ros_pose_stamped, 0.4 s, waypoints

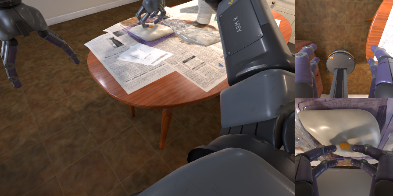R 824 -631 62, 40 -9 -91, 7 99 -7, 38, tips 22 -27 156, 22 30 156, -22 27 156, -22 -27 156. L 616 -48 159, 0 0 -100, 0 -100 0, 151, tips 22 88 176, 22 -88 176, -22 -88 176, -22 88 176. Camera 112 -49 471, 51 -41 -76, -62 -78 0
right_pose: {position: {x: 0.8242, y: -0.6314, z: 0.0619}, orientation: {x: 0.029, y: 0.977, z: -0.042, w: 0.207}}
right_gripper: {position: 0.0382}
right_thumb: {thumb_x: 0.0221, thumb_y: -0.0271, thumb_z: 0.1563}
right_index: {index_x: 0.0221, index_y: 0.0303, index_z: 0.1563}
right_middle: {middle_x: -0.0221, middle_y: 0.0275, middle_z: 0.1562}
right_ring: {ring_x: -0.0221, ring_y: -0.0273, ring_z: 0.1561}
left_pose: {position: {x: 0.6159, y: -0.0483, z: 0.1587}, orientation: {x: -1.000, y: 0.000, z: 0.001, w: 0.000}}
left_gripper: {position: 0.1513}
left_thumb: {thumb_x: 0.0221, thumb_y: 0.0876, thumb_z: 0.1759}
left_index: {index_x: 0.0221, index_y: -0.0876, index_z: 0.1759}
left_middle: {middle_x: -0.0221, middle_y: -0.0876, middle_z: 0.1759}
left_ring: {ring_x: -0.0221, ring_y: 0.0877, ring_z: 0.1759}

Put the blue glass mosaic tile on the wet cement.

right_pose: {position: {x: 0.7096, y: -0.6495, z: 0.0928}, orientation: {x: 0.046, y: 0.984, z: -0.034, w: 0.168}}
right_gripper: {position: 0.0279}
right_thumb: {thumb_x: 0.0221, thumb_y: -0.0242, thumb_z: 0.1551}
right_index: {index_x: 0.0221, index_y: 0.0222, index_z: 0.1550}
right_middle: {middle_x: -0.0221, middle_y: 0.0210, middle_z: 0.1551}
right_ring: {ring_x: -0.0221, ring_y: -0.0208, ring_z: 0.1550}
left_pose: {position: {x: 0.6154, y: -0.0485, z: 0.1591}, orientation: {x: -1.000, y: 0.000, z: 0.000, w: 0.000}}
